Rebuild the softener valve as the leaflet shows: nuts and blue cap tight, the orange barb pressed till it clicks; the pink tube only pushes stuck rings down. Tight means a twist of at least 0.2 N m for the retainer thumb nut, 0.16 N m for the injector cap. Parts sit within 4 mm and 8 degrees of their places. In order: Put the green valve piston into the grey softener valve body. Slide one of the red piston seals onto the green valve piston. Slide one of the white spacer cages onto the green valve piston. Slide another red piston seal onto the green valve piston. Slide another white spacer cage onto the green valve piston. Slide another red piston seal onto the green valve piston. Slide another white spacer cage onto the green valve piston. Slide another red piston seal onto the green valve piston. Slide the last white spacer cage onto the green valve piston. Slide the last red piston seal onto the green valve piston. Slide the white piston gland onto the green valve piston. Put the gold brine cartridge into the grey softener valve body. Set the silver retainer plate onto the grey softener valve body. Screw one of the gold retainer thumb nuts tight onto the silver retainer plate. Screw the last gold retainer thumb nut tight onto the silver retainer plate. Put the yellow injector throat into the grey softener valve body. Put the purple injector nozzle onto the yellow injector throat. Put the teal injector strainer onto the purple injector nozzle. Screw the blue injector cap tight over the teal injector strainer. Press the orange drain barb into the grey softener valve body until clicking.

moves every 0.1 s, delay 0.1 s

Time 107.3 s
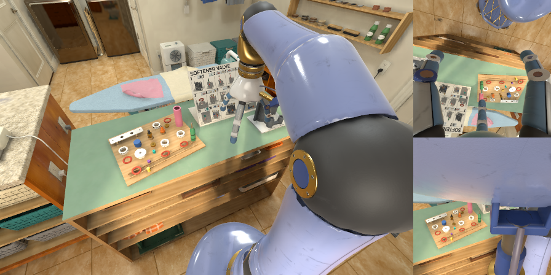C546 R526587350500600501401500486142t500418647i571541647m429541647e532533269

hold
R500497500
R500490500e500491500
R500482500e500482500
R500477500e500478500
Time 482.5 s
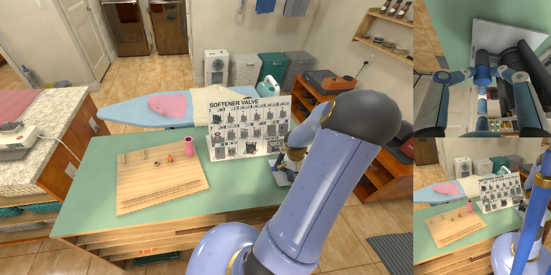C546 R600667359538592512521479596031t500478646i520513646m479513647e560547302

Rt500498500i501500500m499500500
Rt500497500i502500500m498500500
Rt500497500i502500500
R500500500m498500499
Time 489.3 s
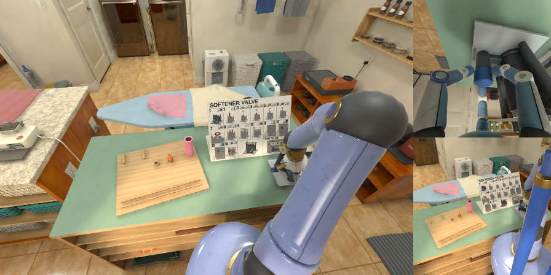C546 R599667358538592512520479596041t500474646i523515646m474516646e561547301

R500500498500466500500i501500501
R500500497501456501500
R501500497501453501500
R501500498501452501500
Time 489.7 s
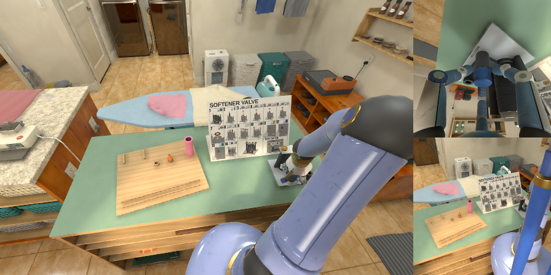C546 R599667358528592528471480594043t500471646i525515647m473515647e564545295

R501500499501453501500
R503499501502453500500m503500500
R504498501502453500500m504499500
R504497502502453501500
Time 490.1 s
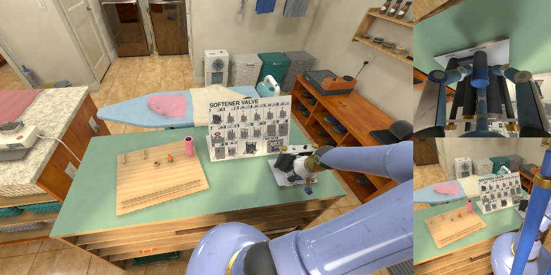C546 R600668357500592539413481546042t500471646i525515647m475515647e595559270

R504497502502453501500m500499500
R504499502501453501500t500500501i501500500m499500500
R503501502500453501500e529557500
R502501503500453500500
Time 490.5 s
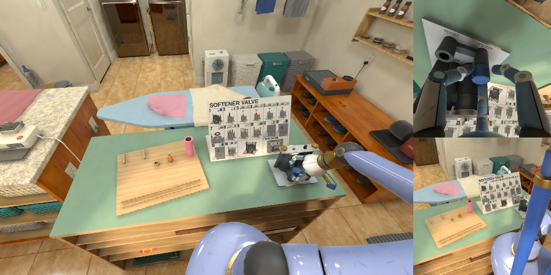C546 R600667358474592530404479479042t500471647i525515647m475514647e612584261

R502501503500453500500
R501501503500452500500
R500501503500454500500e503524536
R499500502500469500500
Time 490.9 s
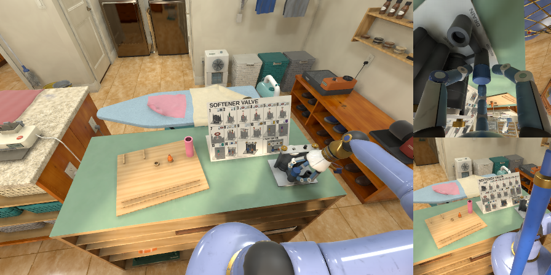C546 R601667358460591507440480423042t500471647i525515647m475514647e616597273

R499500501499487500500
hold
R499500500500500499500
hold
